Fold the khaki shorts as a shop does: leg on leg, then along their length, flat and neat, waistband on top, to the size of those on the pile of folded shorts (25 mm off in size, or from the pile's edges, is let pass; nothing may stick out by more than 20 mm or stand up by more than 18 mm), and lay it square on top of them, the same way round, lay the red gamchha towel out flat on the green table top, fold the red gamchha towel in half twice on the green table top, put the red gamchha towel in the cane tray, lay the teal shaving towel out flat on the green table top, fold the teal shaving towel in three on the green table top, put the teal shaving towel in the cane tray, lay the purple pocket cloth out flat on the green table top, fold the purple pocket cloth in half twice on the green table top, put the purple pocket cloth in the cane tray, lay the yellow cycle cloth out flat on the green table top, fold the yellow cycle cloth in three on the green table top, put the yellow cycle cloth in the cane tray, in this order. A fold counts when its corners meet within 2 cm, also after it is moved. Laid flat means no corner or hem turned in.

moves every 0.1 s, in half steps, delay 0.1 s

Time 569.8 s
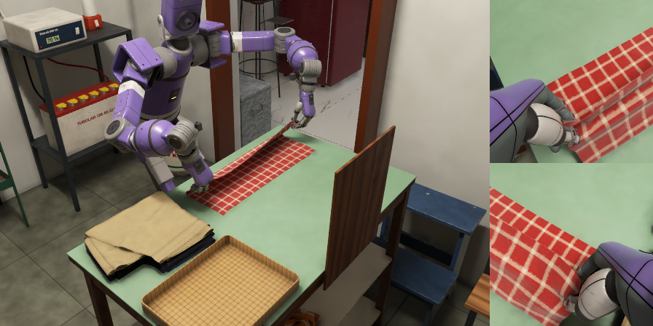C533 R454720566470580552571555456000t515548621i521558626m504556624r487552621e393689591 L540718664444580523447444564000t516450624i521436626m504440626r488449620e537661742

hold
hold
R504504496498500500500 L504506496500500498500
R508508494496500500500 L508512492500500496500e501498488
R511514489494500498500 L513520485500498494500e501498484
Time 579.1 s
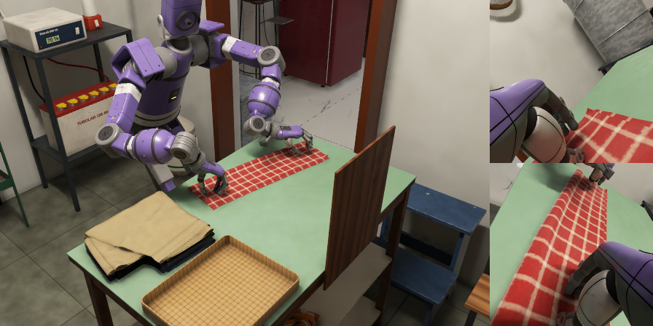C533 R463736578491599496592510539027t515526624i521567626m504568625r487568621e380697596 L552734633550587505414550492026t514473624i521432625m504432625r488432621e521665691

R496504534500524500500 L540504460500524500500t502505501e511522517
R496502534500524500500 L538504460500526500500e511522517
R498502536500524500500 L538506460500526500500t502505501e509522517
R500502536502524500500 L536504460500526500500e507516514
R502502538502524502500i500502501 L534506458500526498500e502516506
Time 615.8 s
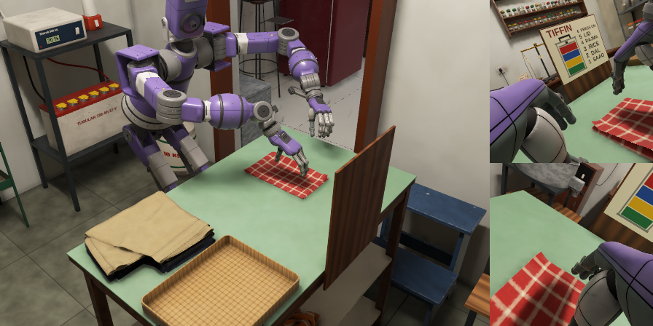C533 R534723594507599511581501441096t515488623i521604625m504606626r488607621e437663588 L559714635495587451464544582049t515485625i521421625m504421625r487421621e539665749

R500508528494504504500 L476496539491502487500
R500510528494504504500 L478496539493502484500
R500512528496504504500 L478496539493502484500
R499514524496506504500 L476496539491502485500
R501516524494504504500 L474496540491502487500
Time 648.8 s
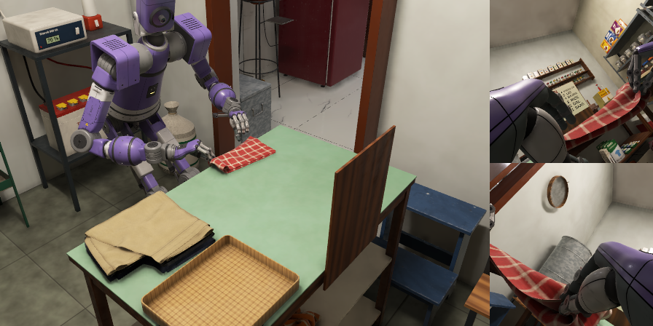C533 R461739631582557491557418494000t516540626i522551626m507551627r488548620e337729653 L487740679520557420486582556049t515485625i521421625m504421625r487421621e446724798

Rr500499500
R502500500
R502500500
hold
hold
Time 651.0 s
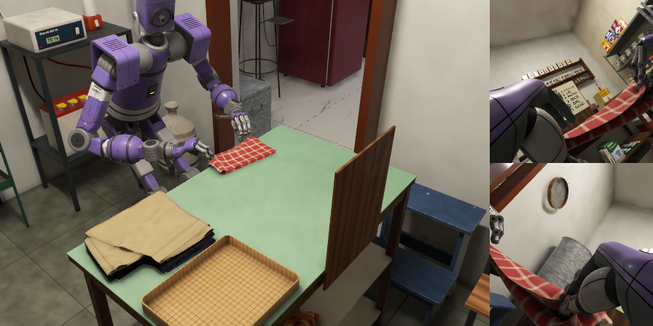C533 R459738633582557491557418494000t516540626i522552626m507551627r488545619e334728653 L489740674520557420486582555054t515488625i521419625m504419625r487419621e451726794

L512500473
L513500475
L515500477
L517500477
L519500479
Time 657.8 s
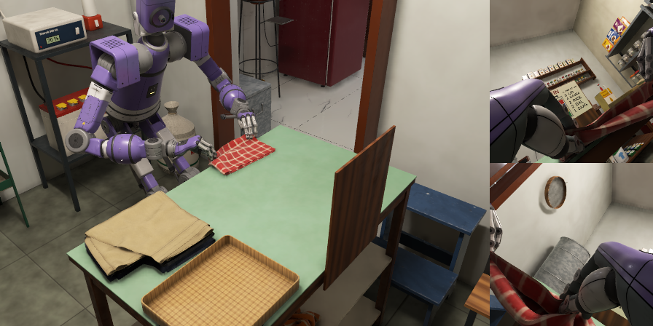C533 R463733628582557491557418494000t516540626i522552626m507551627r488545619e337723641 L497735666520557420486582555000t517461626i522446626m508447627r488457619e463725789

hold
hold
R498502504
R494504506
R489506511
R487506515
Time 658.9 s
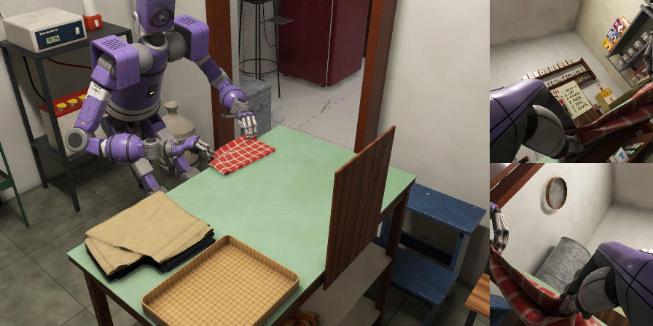C533 R460735631582557491557418494000t516540626i522552626m507551627r488545619e334725646 L497735666520557420486582555000t517461626i522446626m508447627r488457619e463725789

hold
hold
Rt503539481i497479490m499487492r500501500
Rt501523490i498490495m498496495r500507502
Rt500501497i499506500m499507498r500509501
Rt500490499i500510500r499512502
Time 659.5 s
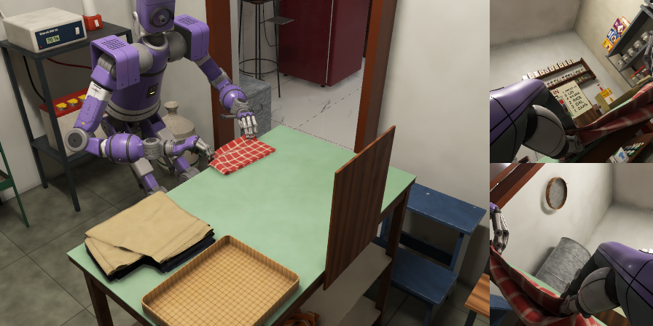C533 R460735631582557491557418494000t515541625i521554626m503551625r488551621e334725646 L497735666520557420486582555000t517461626i522446626m508447627r488457619e463725789

Rt500488499i500511500m501513501r500509500
Ri500507499r500509501
Rt500496500i500502499m500505500
hold
R500498500t500501500i500499500m500499500
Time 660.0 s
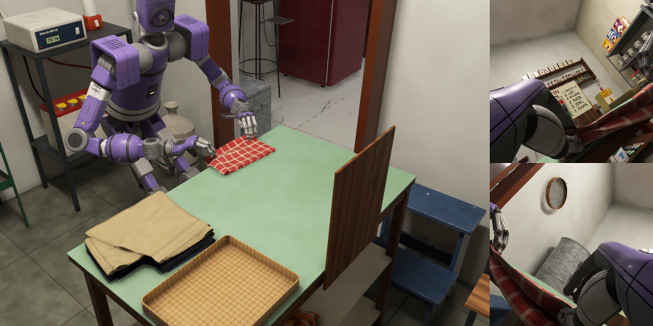C533 R460735631582557491557418494018t515530624i521563625m504563625r488563622e334725646 L497735666520557420486582555000t517461626i522446626m508447627r488457619e463725789

hold
R500496500
hold
hold
hold
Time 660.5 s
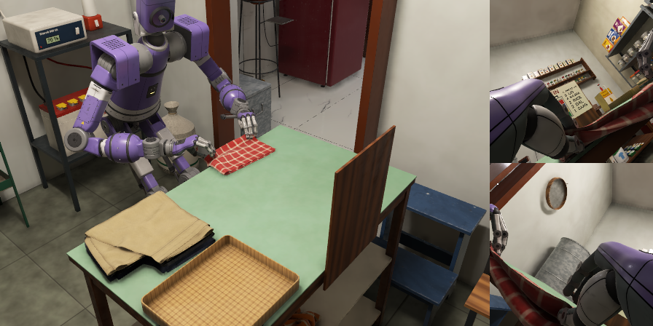C533 R460734631582557491557418494017t515531624i521563625m504562626r488563622e334724645 L497735666520557420486582555000t517461626i522446626m508447627r488457619e463725789

R496498504t500499500i500501500m500501500r500501500
R490498507t500493500i500507500m500507500r500507500
R483500509t500488500i500512500m500512500r500510500
R479502511t500484500i500516500m500515500r500516500
R479502513t500485500i500515500m500515500r500515500
R481502511r500511500
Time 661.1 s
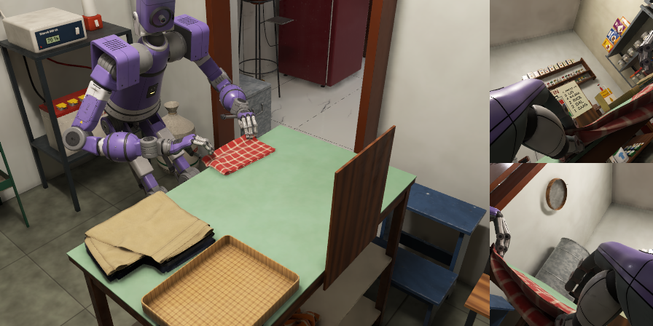C533 R456734633582557491557418494043t515518625i521576625m504576626r488576622e330724650 L497735666520557420487582555000t517461626i522446626m508447627r488457619e463725789

R481504509
R481506511
R481510511e488506541
R481516509
R484520505
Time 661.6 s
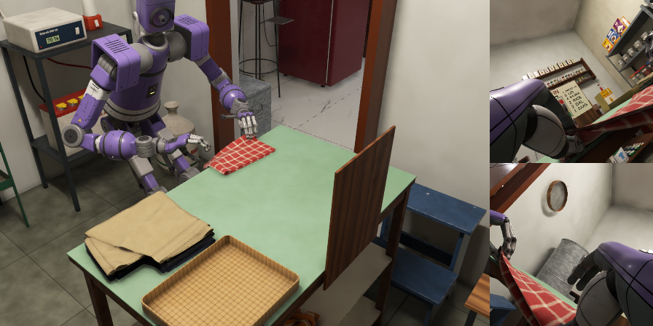C533 R451735636582557491557418494058t515511624i521583625m504583626r488584622e327726660 L497735666520557420487582555000t517461626i522446626m508447627r488457619e463724788

R490522505
R498522502
R502522498
R504518496
R504516496
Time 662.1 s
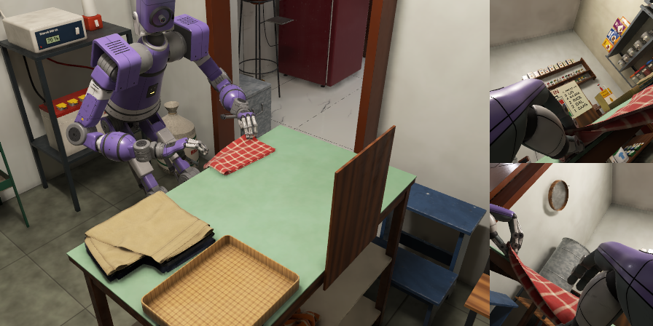C533 R450741636582557491557418494058t515511624i521583625m504583626r488584622e329729668 L497735666520557420486582555000t517461626i522446626m508447627r488457619e463724788

R504508498
hold
hold
hold
hold
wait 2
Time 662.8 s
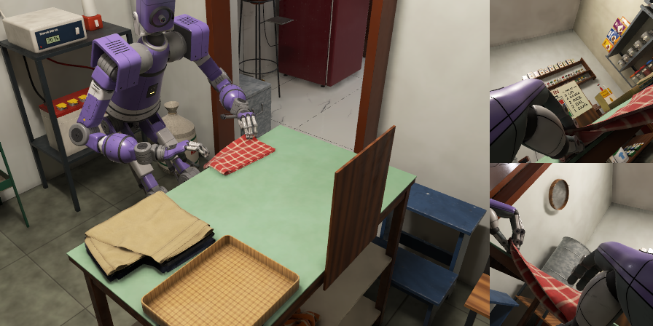C533 R450742636582557491557418494058t515511624i521583625m504583626r488584622e330730669 L497735666520557420486582555000t517462626i522446626m508447627r488457619e463724788

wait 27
R506502500t500495500i500505500m500505500r500505500
R512504499t500493500i500507500m500507500r500507500
R522506497
R528506496
R530502494
R530500494
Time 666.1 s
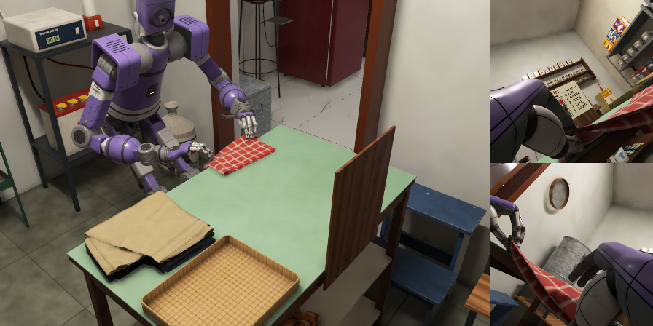C533 R455744635582557491557418494071t515504624i521590625m504590626r488590622e335732666 L497735666520557420486582555000t517462626i522446626m508447627r488457619e463724788

R528500492
R527500490
R529498490
R529498490
R521498491
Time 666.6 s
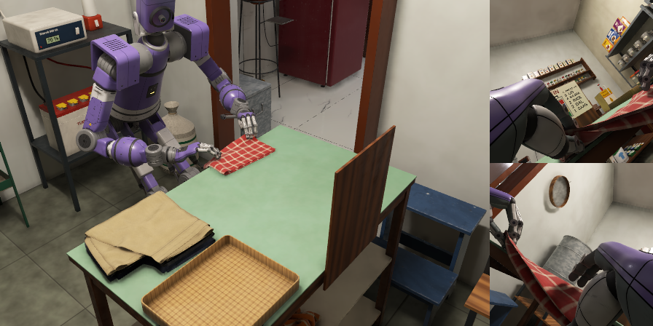C533 R463743633582557491557418494071t515504624i521590625m504590626r488591622e341733660 L497735666520557420486582555000t517462626i522446626m508447627r488457619e463724788

R516498493
hold
R504500498
hold
hold
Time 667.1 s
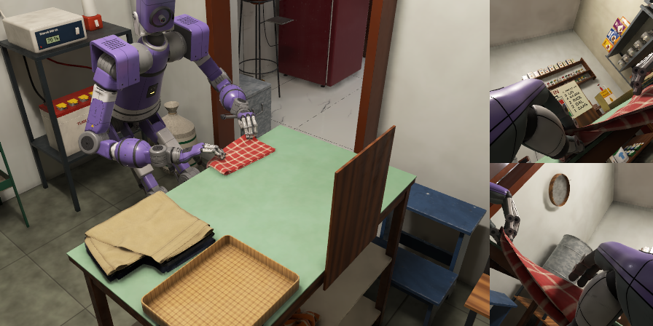C533 R466743632582557491557418494071t515504624i521590625m504590626r488591622e342733658 L497735666520557420487582555000t517462626i522446626m508447627r488457619e463724788

R498494500t500503500i500497500m500497500r500498500
R498488500t500508500i500491500m500492500r500492500
R500480500t500504500i500498500m500499500r500494500
R500474500t500515499i500492500m500496499r500494500
R498470502t500502500i500497500m500496500r500498500
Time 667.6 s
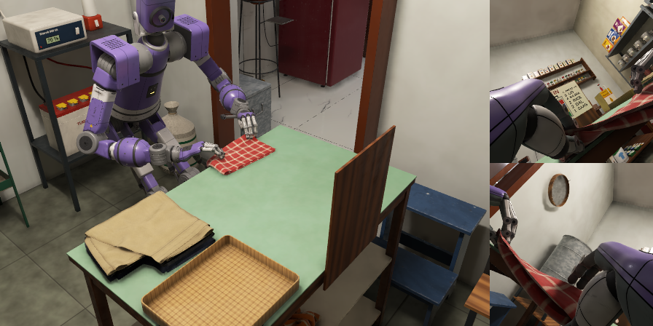C533 R465740632582557491557418494061t515509624i521585625m504586626r488584622e340730651 L497735666520557420487582555000t517462626i522446626m508447627r488457619e463724788

R498470502t500504500i500495500m500495500r500496500
R498478502i500498500m500495500
R500484500t500512499i500493500m500498500r500495500
R500492500t500501500i500499500m500498500r500499500
hold
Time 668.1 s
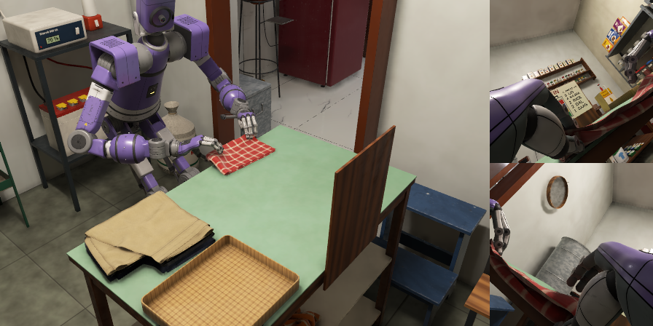C533 R465734632582557491557418494045t515519624i521577625m504580625r488579622e338723639 L497735666520557420486582555000t517462626i522446626m508447627r488457619e463725788

hold
Rt500497500
hold
hold
R500504500t500496500i500504500m500504500r500504500
R502508500t500491500i500510500m500509500r500509500
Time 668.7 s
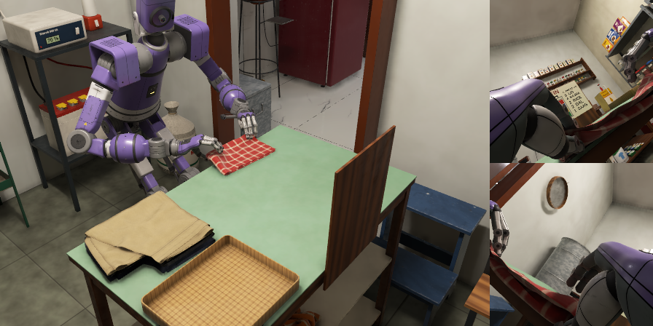C533 R465734632582557491557418494051t515514624i521580625m504580625r488580622e338723640 L497735666520557420486582555000t517462626i522446626m508447627r488457619e463724788

R504514500t500490500i500511500m500511500r500510500
R504518502i500507500
R502520500t500496500
R502520500m500501500
R504522500e513526545
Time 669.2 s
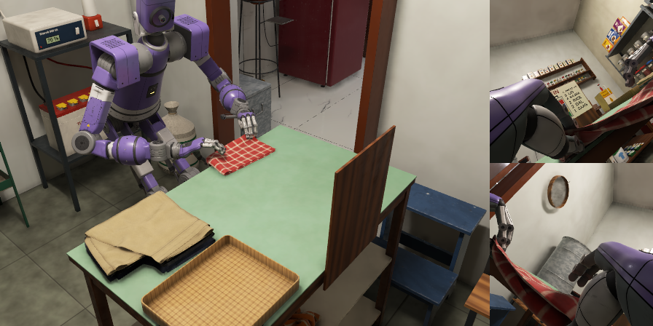C533 R466739632582557491557418494072t515503624i521590626m504590625r488590622e340730650 L497735666520557420487582555000t517462626i522446626m508447627r488457619e463724788

R504520500e512520537
R502518500e510514529
R502512500
R500506500
R500504500
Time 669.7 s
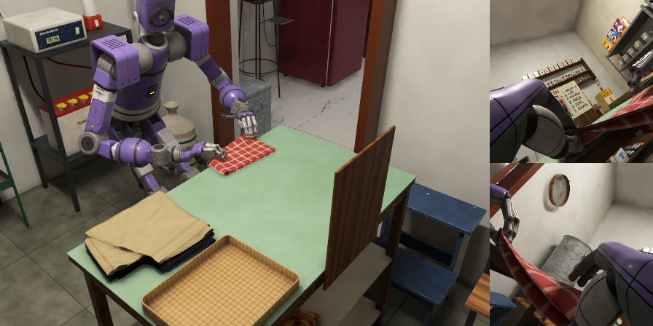C533 R466742632582557491557418494072t515503624i521590626m504590625r488590622e343733657 L497735666520557420487582555000t517462626i522446626m508447627r488457619e463724788

hold
hold
R506500498
R512500497
R518500495
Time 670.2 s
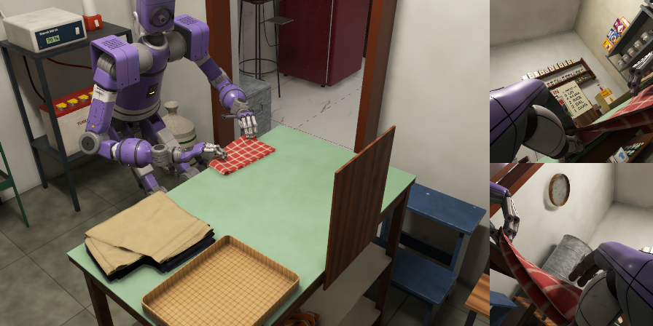C533 R468743632582557491557418494072t515503624i521590626m504590625r488590622e344733656 L497735666520557420486582555000t517462626i522446626m508447627r488457619e463724788

R522502493
R520502493
R514502495
R506500498
hold
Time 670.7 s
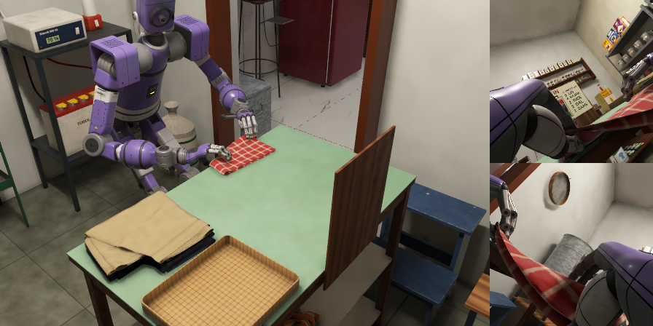C533 R472743630582557491557418494072t515503624i521590626m504590625r488590622e348734654 L497735666520557420486582555000t517462626i522446626m508447627r488457619e463724788

hold
hold
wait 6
R486500505500500502500t500498500i500503500m500502500r500503500
R473498510500502504500t500492500i500508500m500508500r500509500
R459494514500504508500t500491500i500510500m500510500r500510500
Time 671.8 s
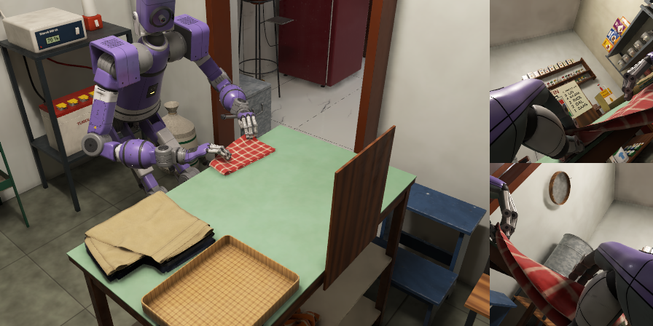C533 R469743631581558490558419494078t515500624i521593626m504593625r487594622e344732652 L497735666520557420487582555000t517462626i522446626m508447627r488457619e463724788

R455492517503506510500t500493500
R467490514503508510500
R483494509503508514500
R492498502503510516500
R498498498503512518500
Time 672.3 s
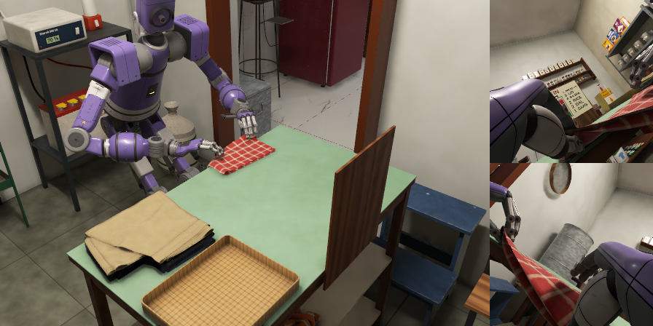C533 R461741634573567486566426487092t515493624i521600626m504601625r487601622e338715630 L497735666520557420486582555000t517462626i522446626m508447627r488457619e463725788

R506496500503512516500
R510496499503510516500
R510498499503508514500
R508498500503506510500
hold
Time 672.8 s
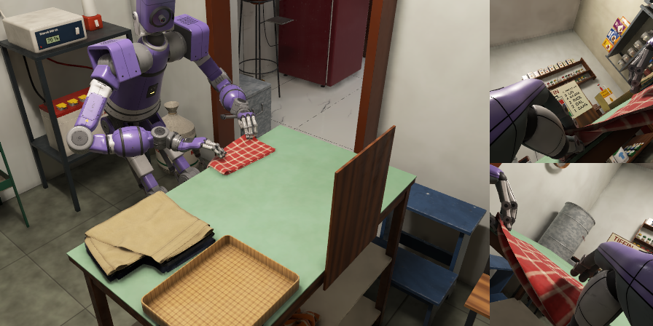C533 R463741633563576482573435479092t515493624i521600626m504601625r487601622e344712623 L497735666520557420486582555000t517462626i522446626m508447627r488457619e463724788

R502500500500500502500
R500500500
hold
R500500500
R500504498
R500508498
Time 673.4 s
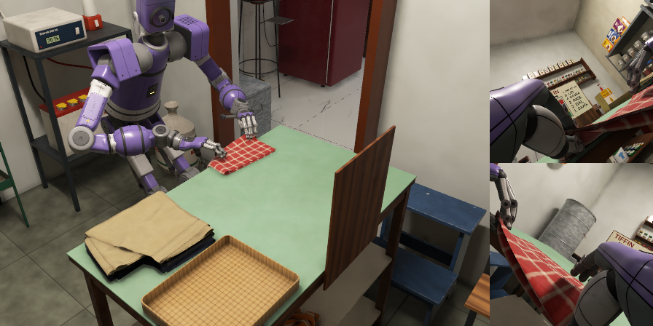C533 R463741633562576482574436479092t515493624i521600626m504601625r487601622e344712623 L497735666520557420487582555000t517462626i522446626m508447627r488457619e463724788

R500514498
R500518498
R502518498
R502514498
hold
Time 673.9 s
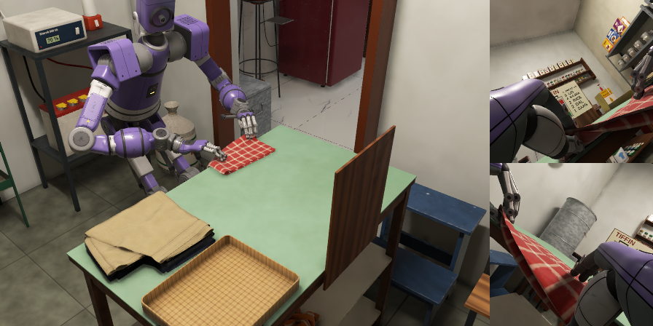C533 R463745633562576482573435479092t515493624i521600626m504601625r487601622e344714625 L497735666520557420487582555000t517462626i522446626m508447627r488457619e463724788

hold
hold
R502502496
R506502494m500499500
R509500489i499499500
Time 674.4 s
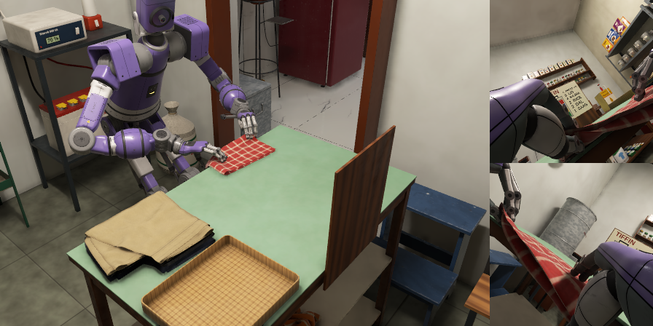C533 R463745632562576482573435479093t515493624i521601625m504601625r487601622e344714624 L497735666520557420487582555000t517462626i522446626m508447627r488457619e463724788

R513500485
R515500483
R513502485
R513502485i500499500
R513500485
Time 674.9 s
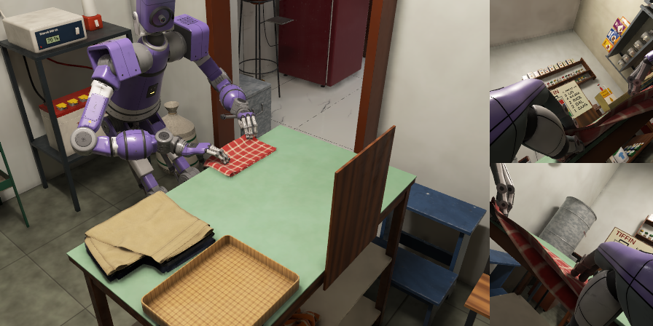C533 R466745629562576482573435479092t515493624i521601625m504600625r487601622e347713623 L497735666520557420486582555000t517462626i522446626m508447627r488457619e463724788

R515500483
R515500483
R511502487
R508502492
hold
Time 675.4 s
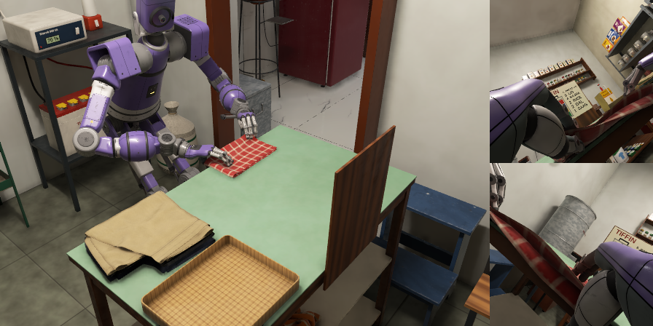C533 R470746625562576482573435479092t515493624i521600625m504600625r487601622e349713622 L497735666520557420486582555000t517462626i522446626m508447627r488457619e463725788

R502500496
hold
hold
R500496500
R500490500
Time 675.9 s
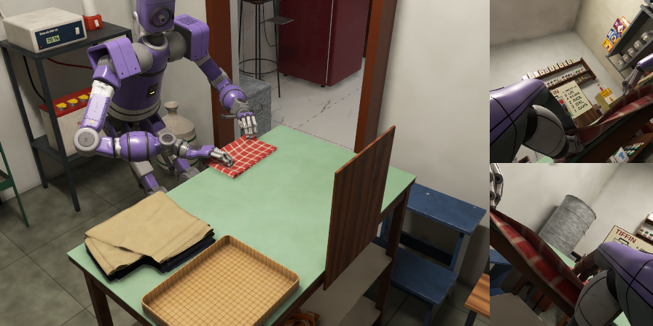C533 R470745625562576482573435479092t515493624i521600625m504600625r487601622e350713621 L497735666520557420486582555000t517462626i522446626m508447627r488457619e463725788

R500486500
R500486502i500501500
hold
R502496500
hold
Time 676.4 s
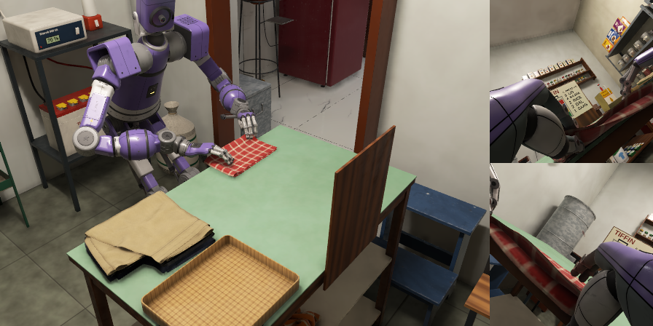C533 R470743625562576482574436479092t515493624i521601625m504600625r487601622e350712620 L497735666520557420486582555000t517462626i522446626m508447627r488457619e463725788

hold
Ri500499500
R498500502500498498500t500506500i500493500m500494500r500495500
R498500504500498494500t500512500i500488500m500488500r500489500
R498498504498496492500t500511500i500488500m500488500r500489500
R498496504497492490500t500509500i500495500m500495500r500490500
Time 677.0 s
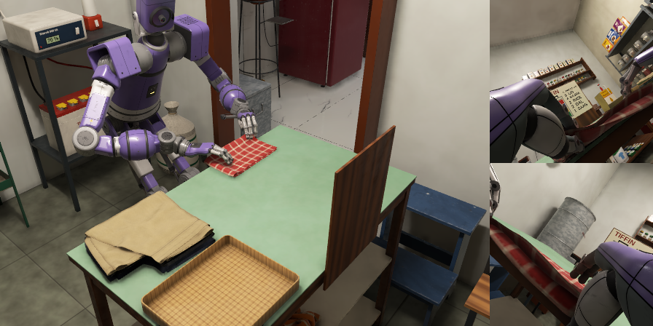C533 R470742625564575483572434480075t515502625i521591625m504592625r488593622e349713622 L497735666520557420486582555000t517462626i522446626m508447627r488457619e463724788

R498496504497492488500t500504500i500496500m500495500r500496500
R496496506499492486500m500499500r500494500
R498496508499492486500t500512500i500492500m500495500r500495500
R498498506497492488500t500501500i500499500m500499500r500498500
R498498506497492488500t500511499i500493500m500495499r500496500
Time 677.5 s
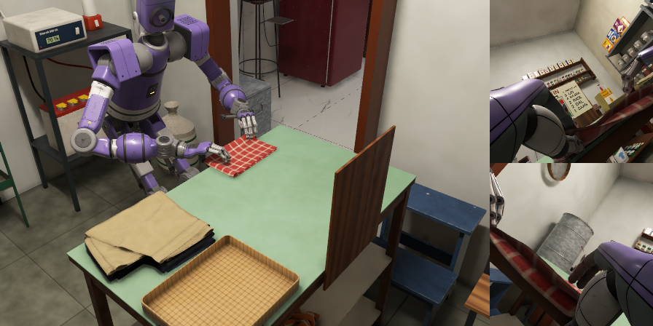C533 R470741627573567486566426487057t515512625i521583625m504585625r488583622e345717628 L497735666520557420487582555000t517462626i522446626m508447627r488457619e463724788

R498496506497492488500t500495500i500503500m500501500r500503500
R498494508497492486500m500501500
R496498506497492488500
R496500504500494492500
R498502502500496494500
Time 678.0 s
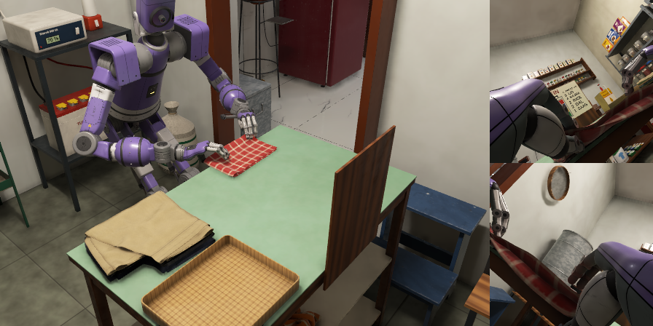C533 R469740629580559490558419493061t515509625i521585625m504585625r488586622e343728644 L497735666520557420486582555000t517462626i522446626m508447627r488457619e463724788

R500500500
hold
hold
hold
R500504500
R500510500
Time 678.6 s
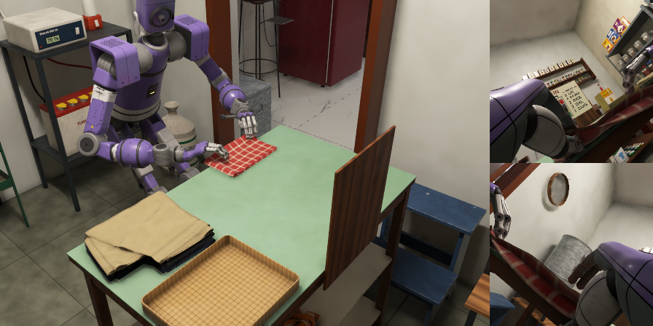C533 R469740629582557491557418494062t515508625i521585625m504585625r488586622e344731649 L497735666520557420487582555000t517462626i522446626m508447627r488457619e463724788

R500518500
R500524500
R500522500
R500516500
hold
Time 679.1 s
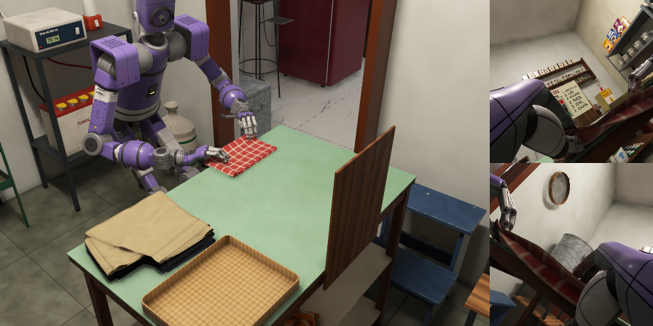C533 R469745629582557491557418494062t515508625i521586625m504586625r488586622e347735657 L497735666520557420486582555000t517462626i522446626m508447627r488457619e463724788

hold
R500502500
Ri501499500
Rm500499500
R498502502
R496502504i500498500
R494500506
R492500506m500498500
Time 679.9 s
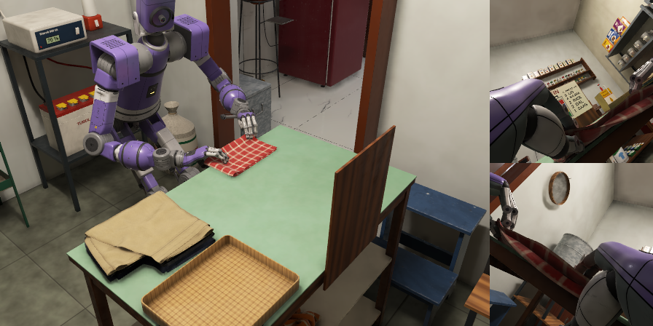C533 R469745629582557491557418494063t515508625i521586625m504586625r488586622e346735658 L497735666520557420486582555000t517462626i522446626m508447627r488457619e463724788

R492502506
R494502504
Rm500498500
Ri500497500m500497500
hold
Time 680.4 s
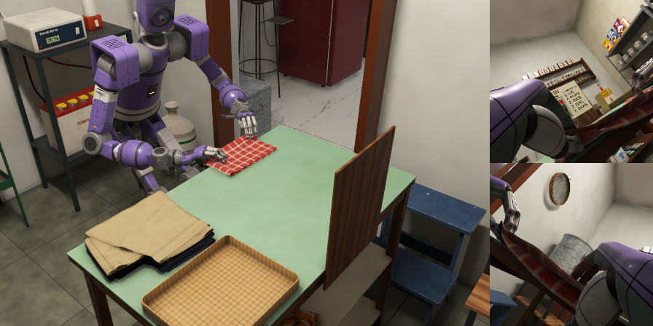C533 R467745630582557491557418494063t515508625i521586625m504586625r488586622e345735659 L497735666520557420486582555000t517462626i522446626m508447627r488457619e463724788

hold
R500496502
R500490500
R500484500
R500482498i500500501m499500500
R504482498i500501500m500501500
R510484495i500502500m500502500
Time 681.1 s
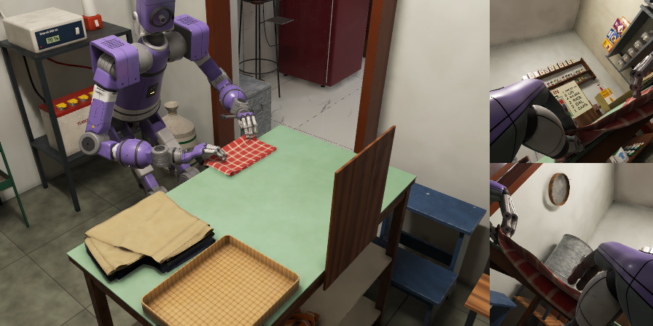C533 R467742630582557491557418494061t515508625i521584626m504584625r488586622e343732653 L497735666520557420487582555000t517462626i522446626m508447627r488457619e463724788

R512488493
R510492493
R506496496
hold
hold
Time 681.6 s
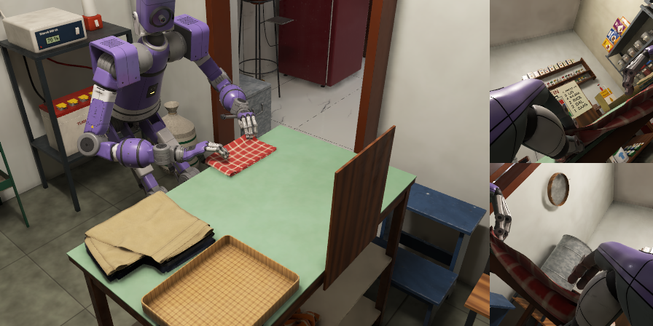C533 R470740629582557491557418494062t515508625i521585625m504585625r488586622e344730648 L497735666520557420487582555000t517462626i522446626m508447627r488457619e463724788

hold
R500500502500500494500t500503500i500497500m500497500r500497500
R498500502497502490500t500507500i500495500r500494500
R496504502497504484500t500500499i500498500m500498500r500498500
R494504500497506478500t500503500i500497500m500498500r500497500
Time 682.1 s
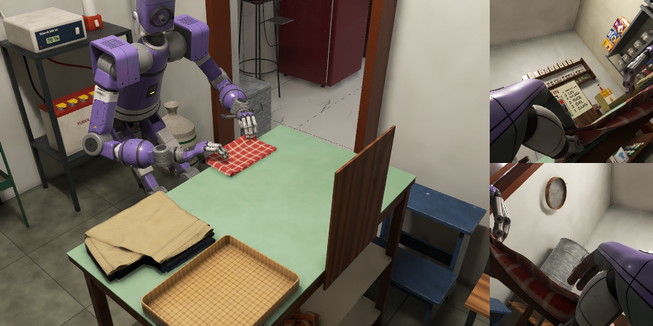C533 R469740629585552490551414495055t515512625i521582625m504583625r488582622e348736662 L497735666520557420486582555000t517462626i522446626m508447627r488457619e463724788

R492506500497506476500t500499500i500501500m500499500r500501500
R494504500497508476500
R494504500497508476500i500501500
R494504502497506476500
R496502500497504480500e530502530
